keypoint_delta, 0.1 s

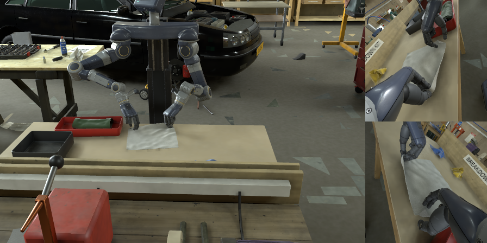R -296 907 1872, 0 100 -1, 60 -1 -80, 38, tips 15 20 124, 23 73 126, 6 74 125, -10 41 66, -21 39 60. L -81 899 1857, 0 100 0, 82 0 57, 0, tips 15 -40 124, 24 -49 125, 6 -47 125, -10 -43 56, -22 -42 51. Base. Camera 1744, 0 43 90, 100 1 0

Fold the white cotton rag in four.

R500500500505500494495500506t500504500i500495500m500495500r500500500l500500500 L500500500t504473488i495514494m499512493r500500500l501501500 B500500500
